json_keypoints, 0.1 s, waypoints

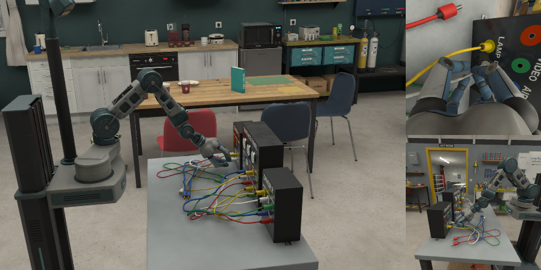R 642 260 60, 75 8 -66, 54 -66 53, 14, tips 0 -22 157, 6 0 156, 0 11 156, -24 0 157. Base. Camera 344 -1525 862, 10 93 -35, 99 -11 -3
{"arm": {"points": [552.6, 251.0, 139.1, 633.1, 271.2, 50.8, 651.3, 248.9, 68.8], "thumb": [0.0, -22.2, 157.4], "index": [6.4, 0.0, 156.2], "middle": [0.0, 10.8, 155.9], "ring": [-24.2, 0.0, 156.8]}, "base": [0.0, 0.0, 0.000]}

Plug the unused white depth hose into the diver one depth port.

{"arm": {"points": [572.4, 258.2, 143.0, 656.7, 270.9, 57.1, 671.7, 248.2, 74.5], "thumb": [0.0, -17.5, 157.4], "index": [7.4, 0.0, 157.4], "middle": [0.0, 12.7, 157.4], "ring": [-25.6, 0.0, 157.1]}}
